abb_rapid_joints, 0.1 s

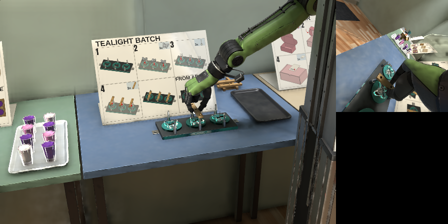R joints -45 28 107 -23 6, 223 -313 70, 8 -26 -96, 96 26 0, 5, tips 15 32 124, 16 61 125, 6 44 72, -10 40 64. Torso joints 915. Base. Camera 276 898 648, 3 -90 -44, -100 -2 -3
MoveAbsJ [-44.9,28.1,107.0,-22.8,6.4], vmax, fine, tool0;
g_MoveTo 5.0;
Set_thumb [15.1,32.4,124.3];
Set_index [15.5,61.0,125.0];
Set_middle [6.3,43.8,71.5];
Set_ring [-10.0,40.3,63.9];
Set_torso [915.0];
Set_base [0.0,0.0,0.0];

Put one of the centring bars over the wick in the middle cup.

MoveAbsJ [-44.6,27.4,106.1,-22.5,5.6], vmax, fine, tool0;
g_MoveTo 2.0;
Set_thumb [15.2,34.5,123.8];
Set_index [15.7,59.0,124.7];
Set_middle [6.2,43.6,71.7];
Set_ring [-10.0,40.3,64.3];
